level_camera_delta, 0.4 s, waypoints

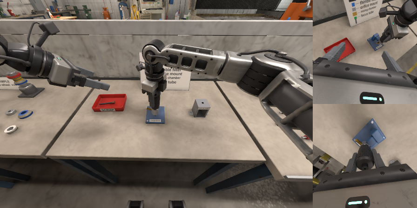R -6 323 345, 0 100 0, 51 0 86, 42. L -207 196 317, 51 67 53, 72 0 -69, 110. Base. Head 0 45. Camera 453, 0 71 71, 100 0 0

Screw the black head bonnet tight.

R501500499500613500460 L500500500
